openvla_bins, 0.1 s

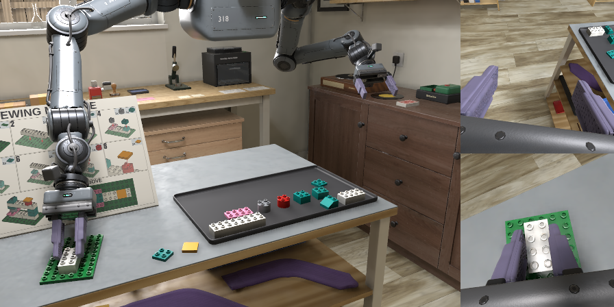R -315 191 819, 13 89 -44, -99 8 -14, 30. L 496 -204 1399, 11 76 -65, -99 10 -6, 94. Base. Camera 471, -3 -95 -32

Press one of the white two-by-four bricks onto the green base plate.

128 125 125 125 128 128 0 128 128 128 128 128 128 255 128 128 128
